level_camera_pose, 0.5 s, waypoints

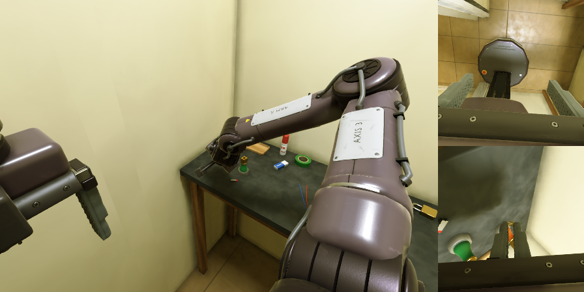R 3 489 652, -8 65 76, -67 -60 44, 7. L -166 208 104, 0 100 0, 61 0 80, 110. Camera 563, 0 56 83, 100 0 0
R501622413492565576433440544007 L458552276500600500561500580110

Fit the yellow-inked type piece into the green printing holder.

R510616413483576563491435576000
